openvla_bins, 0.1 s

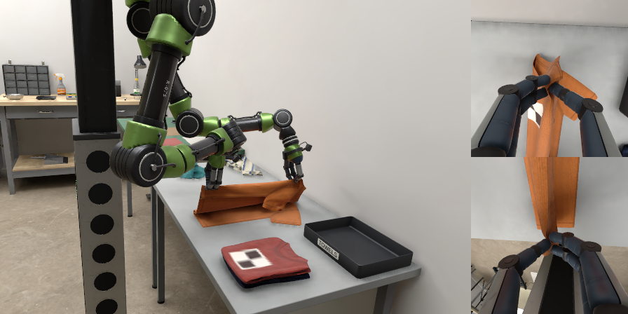R -91 99 1250, -23 88 42, 38 48 -79, 0, tips 0 -6 143, 12 8 145, -12 8 145. L 230 86 1393, 12 87 47, 40 39 -83, 0, tips 0 8 143, 12 -7 145, -12 -8 145. Base. Camera 1372, 5 -96 -27

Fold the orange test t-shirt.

131 136 122 127 127 129 0 128 128 128 128 128 128 128 128 128 130 136 122 128 128 129 0 128 128 128 128 128 128 128 128 128 128 128 128
